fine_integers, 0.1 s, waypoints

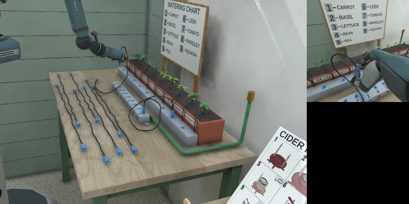R 580 -290 1011, 74 13 -65, 24 -97 8, 3, tips 18 34 107, 18 58 108, 7 45 62. Base. Camera -662 -1162 1427, 81 43 -39, 49 -87 6
58001,-28957,101054,-28014,-3981,-12915,272,1806,3366,10651,1838,5773,10835,662,4504,6238,0,0,0

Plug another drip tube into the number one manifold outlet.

61837,-25328,97768,-26749,-3514,-13669,32,1951,4569,10039,2040,4586,10136,662,4505,6305,4,-1,3
